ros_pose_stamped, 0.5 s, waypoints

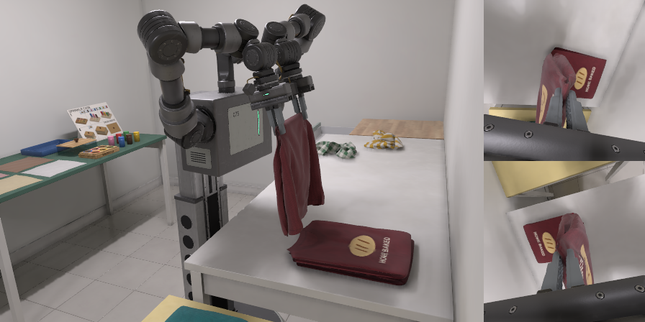R 410 -232 1254, 24 4 -97, -95 -18 -24, 7. L 370 -16 1254, 24 4 -97, 95 17 25, 8. Base. Camera 980 -1186 1495, -57 77 -28, 81 58 -5
right_pose: {position: {x: 0.4105, y: -0.2321, z: 1.2539}, orientation: {x: -0.762, y: 0.635, z: -0.079, w: 0.093}}
right_gripper: {position: 0.0075}
left_pose: {position: {x: 0.3700, y: -0.0158, z: 1.2540}, orientation: {x: 0.636, y: 0.761, z: 0.093, w: 0.081}}
left_gripper: {position: 0.0075}
base: {forward: 0.0000, left: 0.0000, turn_left: 0.000}

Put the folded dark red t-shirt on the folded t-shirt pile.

right_pose: {position: {x: 0.5270, y: -0.2103, z: 1.1059}, orientation: {x: -0.763, y: 0.636, z: -0.073, w: 0.086}}
right_gripper: {position: 0.0058}
left_pose: {position: {x: 0.4867, y: 0.0059, z: 1.1065}, orientation: {x: 0.636, y: 0.763, z: 0.087, w: 0.074}}
left_gripper: {position: 0.0053}
